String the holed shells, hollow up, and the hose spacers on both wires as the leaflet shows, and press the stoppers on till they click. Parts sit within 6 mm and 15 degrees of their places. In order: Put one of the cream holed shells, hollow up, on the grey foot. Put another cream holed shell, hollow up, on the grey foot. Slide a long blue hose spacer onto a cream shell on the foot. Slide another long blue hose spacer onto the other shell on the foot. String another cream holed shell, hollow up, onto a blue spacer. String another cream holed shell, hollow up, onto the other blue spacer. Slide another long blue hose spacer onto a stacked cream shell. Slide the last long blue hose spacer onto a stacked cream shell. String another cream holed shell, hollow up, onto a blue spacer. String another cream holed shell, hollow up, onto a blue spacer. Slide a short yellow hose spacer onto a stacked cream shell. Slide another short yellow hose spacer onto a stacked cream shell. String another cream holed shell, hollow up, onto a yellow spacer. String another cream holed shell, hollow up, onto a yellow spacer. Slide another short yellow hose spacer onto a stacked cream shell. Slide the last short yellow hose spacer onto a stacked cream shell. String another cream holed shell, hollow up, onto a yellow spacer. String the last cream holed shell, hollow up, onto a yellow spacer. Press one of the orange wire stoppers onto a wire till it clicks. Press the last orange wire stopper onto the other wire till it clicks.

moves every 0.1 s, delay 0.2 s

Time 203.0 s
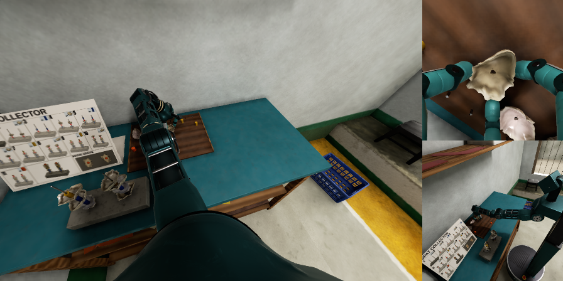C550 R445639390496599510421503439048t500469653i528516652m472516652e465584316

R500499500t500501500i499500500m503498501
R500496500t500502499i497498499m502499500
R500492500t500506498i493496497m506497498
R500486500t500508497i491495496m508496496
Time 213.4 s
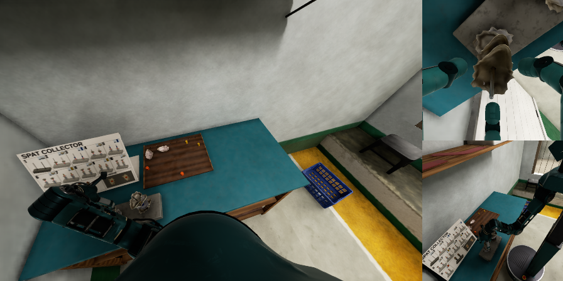C550 R395648286494600494561499420062t500460653i534520653m466520652e457634259

R519475524501505501500
R529495537501508501500
R534509543501510500500
R535513544502511500500t500503500i498499500m502499500
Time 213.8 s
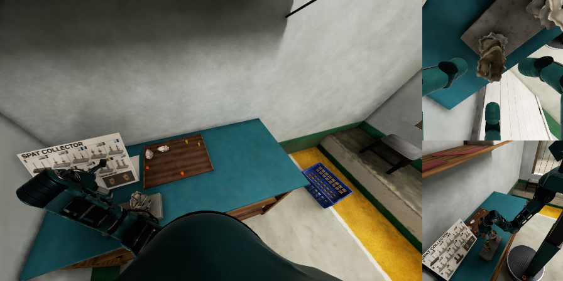C550 R399635291492600495557500418062t500460653i534520653m466520652e453629264

R534515542502511501500t500504499i496497499m504498499
R533517541502511501500t500502500i498499500m501499500
R533518541502510500500t500501500i499499500m501500500
R533518541503510500500t500504499i496498499m504498499
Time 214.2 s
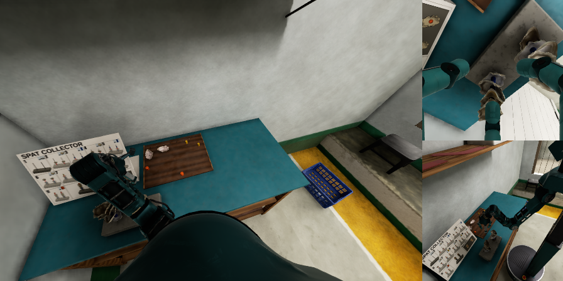C550 R415641312490599498542503409057t500463652i532518652m468518652e462633271

R533518542503510500500t500502500i499499500m501499500
R533519542503510500500t500506500i495497500m505497500
R533519541502510500500t500509501i492495501m508495501
R533519540503510500500t500503499i496498499m503498499
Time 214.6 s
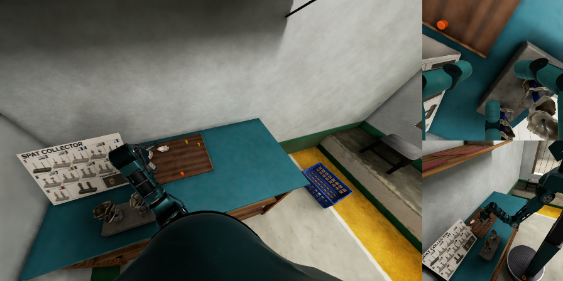C550 R427648328490599502530505405052t500466652i530517652m470517652e472636275

R533519541503509500500t500501500i499500500m501500500
R533519541503508499500t500505500i497498500m503498500
R533519541503508499500t500504501m503498501
R532519541503508499500t500505500i496498500m504498500
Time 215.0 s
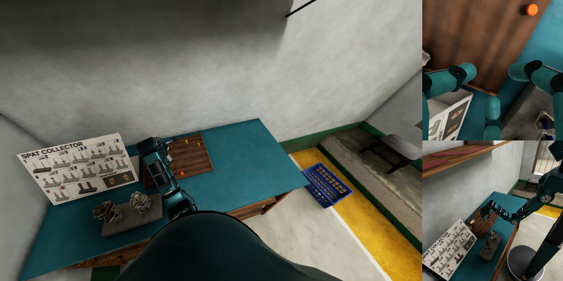C550 R443657348491599507514508401041t500471652i525514652m475515652e480638279

R532518541503508499500t500504500i496497500m504498500
R532518542503507499500t500503499i497499499m503499499
R533518542503506500500t500506498i493496497m507496497
R533517542503506499500t500501500i499500500m499500500
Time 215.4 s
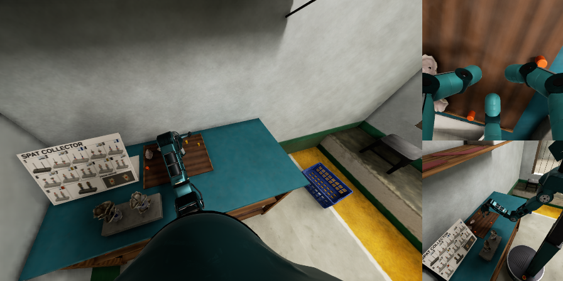C550 R457665366493599511503511401029t500478653i520512652m479512652e485636285

R532517541503506499500t500502499i497498499m503499499
R531516541503505499500t500498501i502501502m498501502
R528514537502504499500t500498501m500500501
R525511532502504499500
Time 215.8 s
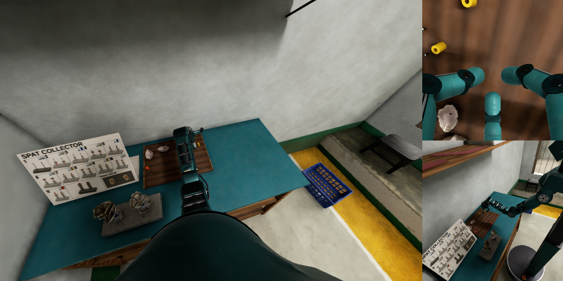C550 R472673384495599514494514401023t500481651i517510651m482510651e490631294

R520508527502503499500
R515505521502502499500
R508502512
hold
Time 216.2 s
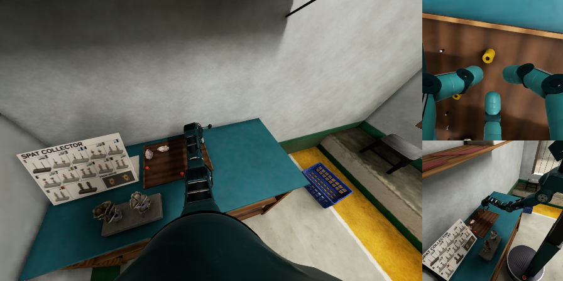C550 R482678397497599516489516402026t500479653i518511653m482511652e493622305

hold
hold
hold
hold
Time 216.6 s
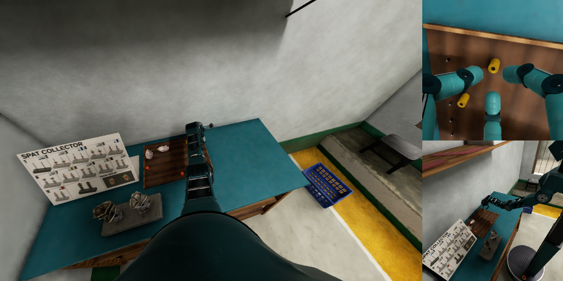C550 R483678399498599517489517402026t500479653i518511653m482511652e494619307

R500504503
R499507504
R499510504
R499513502
R500516501
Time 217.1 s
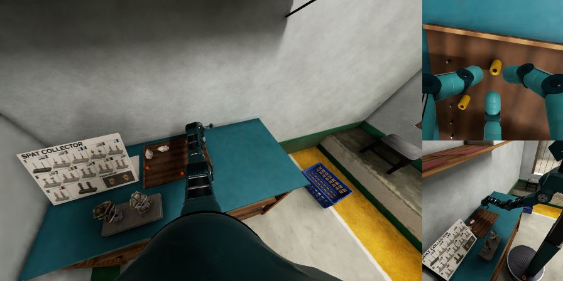C550 R483680400498599517489517402026t500479653i518511653m482511652e493618309

R500518500t500503500i497498500m502499500
R500514499t500505500i495497500m504498500
R500507500t500505500
R500503500t500505500i495497500m504498500
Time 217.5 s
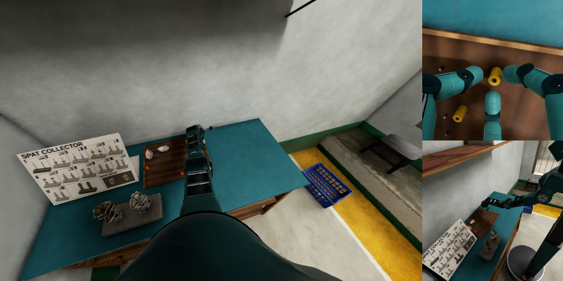C550 R483686401498599517489516402026t500479653i518511653m482511652e493614311

Rt500505500i495497500m504498500
R500497500t500505500i495497500m504498500
R500492500m504498500
R500487500t500506497i492495495m507496496
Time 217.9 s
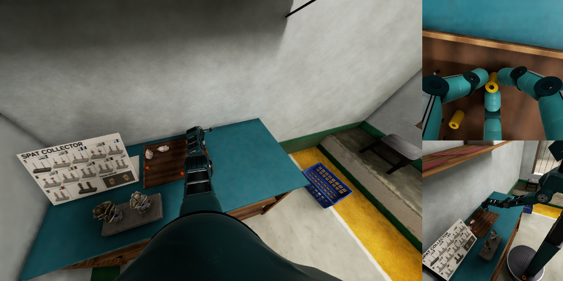C550 R483689401498599517489517402012t500486653i512507653m486508652e493613312

R500482499t500511493i484491489m515492490
R500477499t500516491i479488485m520488486
R500477499t500515491
R500485500t500514492i481489487
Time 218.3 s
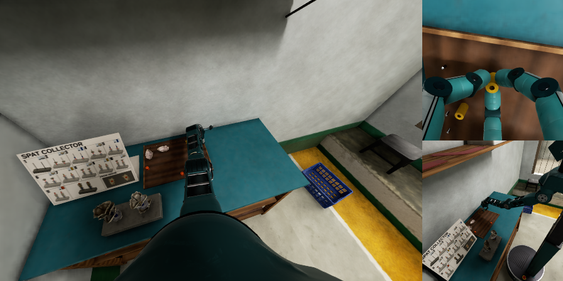C550 R483683401498598517489517402008t500489652i510506653m488507652e493616310

hold
hold
hold
R495492491
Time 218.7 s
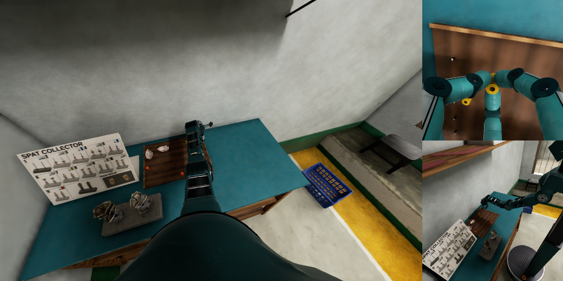C550 R483677401498598517489517402007t500490651i509505652m488507652e493618309

R489483479501499500500
R483477468501498499500
R479474462500497499500
R477474459500497499500
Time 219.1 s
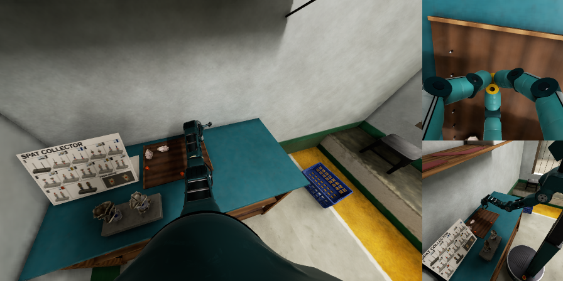C550 R481675398498598517489517402007t500490651i509505652m488507652e493623304

R477476457500496499500
R476477456500495500500
R476477456500495500500i481490488
R476477455500495499500i481491488
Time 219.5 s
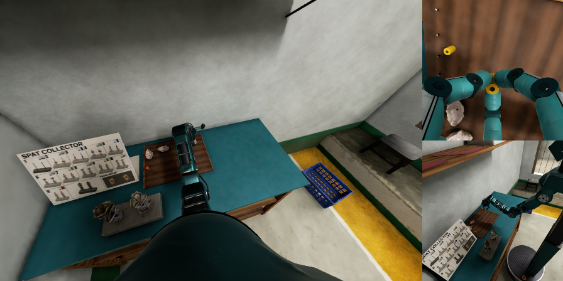C550 R473664382498598519494519402007t500490651i509505652m488507652e490633292

R475478455500495499500i481491488
R474479455500494499500i481491488
R475480454500493499500i481491488
R475481454500492500500i481491488
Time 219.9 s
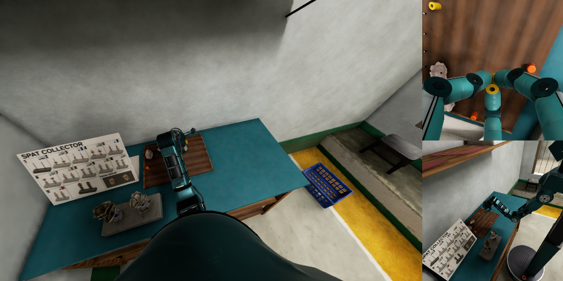C550 R463654363497598521501521402007t500490651i509505652m488507652e486638282

R475482454500492500500i481491488
R475483454500491499500i481491488
R475484453500490499500i481491488
R474485453500490500500i481491488
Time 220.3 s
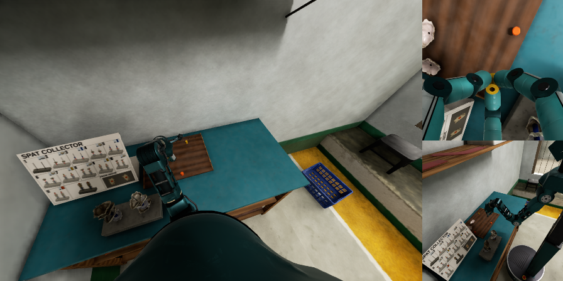C550 R451644340495597522513523403007t500490651i509505652m488507652e482641274

R474486453500489500500i481491488
R474488453500488500500i481492488
R475490455500488500500t499513493i481492488
R478492459500489500500t499513493i481492488
